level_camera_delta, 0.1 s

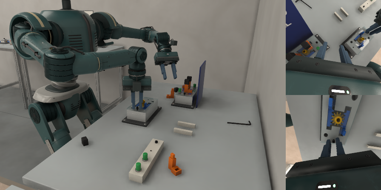R -21 368 853, 0 100 -1, 100 0 1, 17. L 131 295 1037, 16 77 -62, -97 0 -25, 40. Base. Camera 438, 0 35 94, 100 -1 0

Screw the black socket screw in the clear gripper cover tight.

R501500500501445501500 L500500500 B500500500
